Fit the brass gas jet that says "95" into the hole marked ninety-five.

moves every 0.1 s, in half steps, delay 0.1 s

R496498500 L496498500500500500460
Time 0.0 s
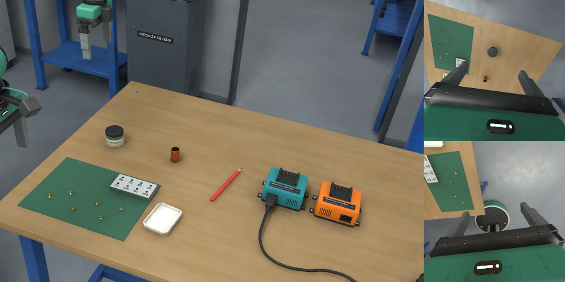C536 R419637415499600500475500403110e340594367 L439633536500600500525500597110e378591606

L497502492500494500460
L500510480498486500460
L502520462498474500460
L504530444496462500460
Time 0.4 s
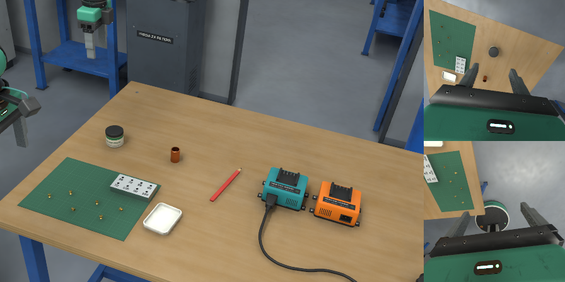C536 R419637415499600500475500403110e340594367 L439635532500600499516501599046e380591604

L504540430494452499476
L505546420494444501500
L507546418494442501500
L508548416494440501500e531508439
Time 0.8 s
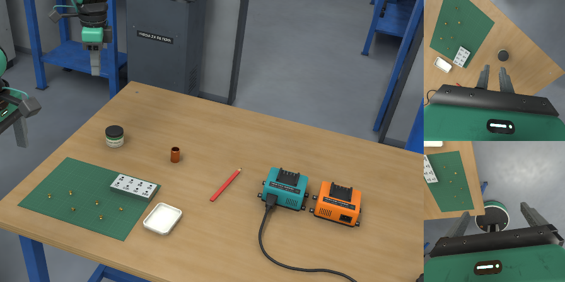C536 R419637415499600500475500403110e340594367 L441644516500600496478504597022e386594594

L508548416492440501500
L506548416492440503500
R498498500 L508546416492440503500
L508548416494440503500
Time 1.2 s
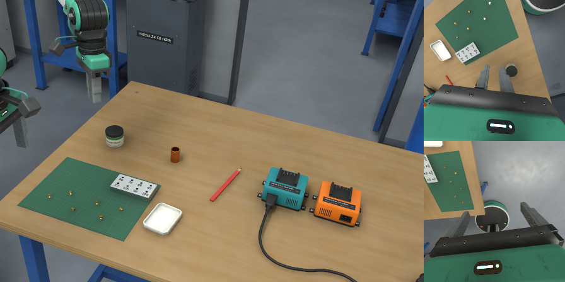C536 R419637414499600500475500403110e340594367 L443655499501600491438508578022e391596582

L507548418494442503500
L507548418491442505500
L507548418491440507500e519522426
L505550418491440507500
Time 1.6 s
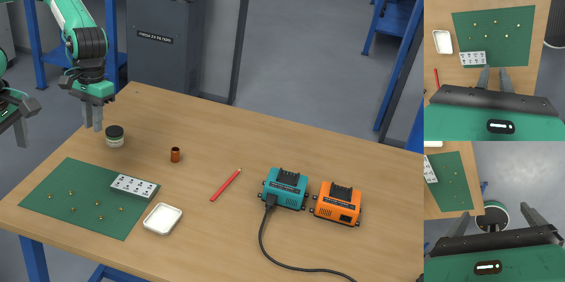C536 R419637414499600500475500403110e340594367 L445666481501599486411507545022e395601568

L505554422491442507500
L506562428491444507500
L507566442493448507500
L503566458493456505500
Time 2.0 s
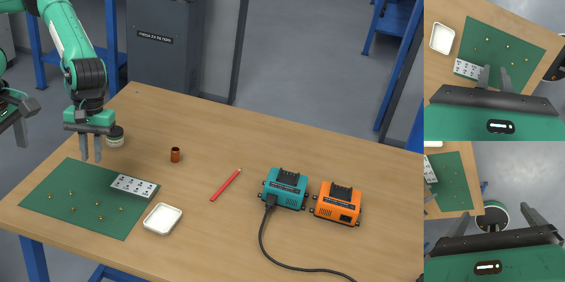C536 R419637414499600500475500403110e340594367 L447679466502598482400503505022e397607554

L501560478496468504500
L499552492496478504500
L498536500498486502500
L498524502498492500500
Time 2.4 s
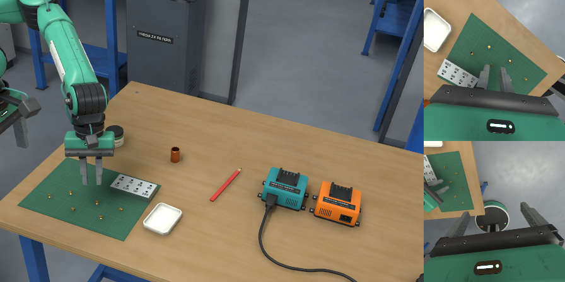C536 R419637414499600500475500403110e340594367 L447690463502598480401500487022e398614551

L498510502
hold
L498498502500500500500
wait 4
L496496504
hold
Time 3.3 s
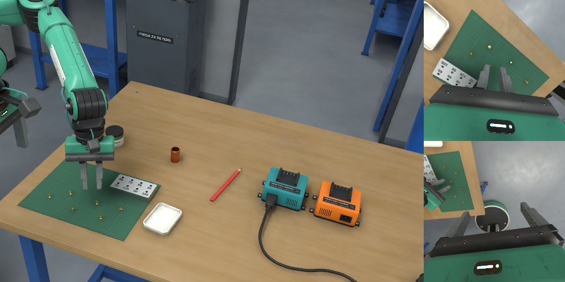C536 R419637414499600500475500403110e340594367 L447692462503598480401500485022e398614552

hold
hold
L500506502500500500494
L502518502
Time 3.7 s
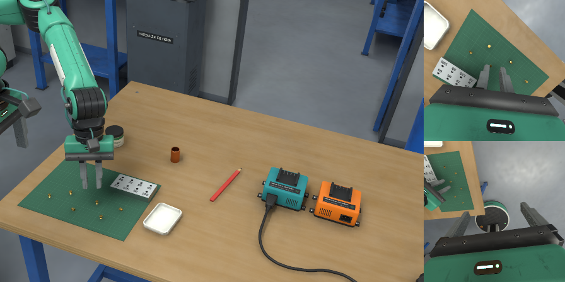C536 R419637414499600500475500403110e340594367 L447692463503598479401500485020e398615552

L504532502
L506542505
L504542504
L502536502
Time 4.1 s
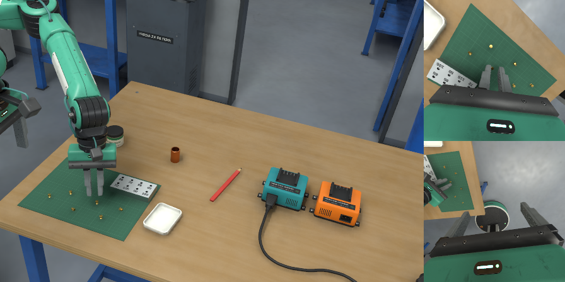C536 R420637414499600500475500403110e340594367 L448700463503598480401500485016e398620550

L498526500
L498520502
L498514502
L498508502
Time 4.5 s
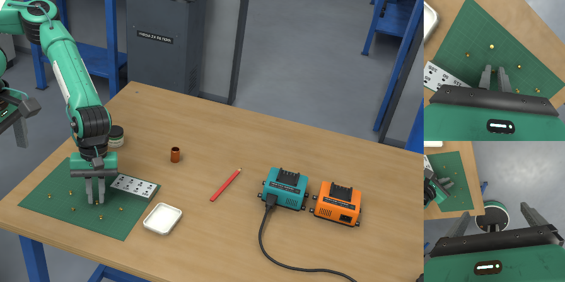C536 R419637414499600500475500403110e340594367 L448705463503598480401500486016e398623549

hold
hold
hold
L498498502500500500494
hold
